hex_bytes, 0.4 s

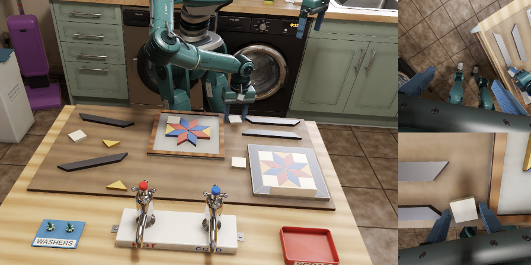R 173 714 1024, 0 100 0, -99 0 -16, 55. L 423 436 1192, 0 100 0, -72 0 -69, 110. Base. Camera 1546, 3 61 79, 100 -5 0

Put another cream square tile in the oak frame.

7FF802808800800800A32800800800800800800000800800800
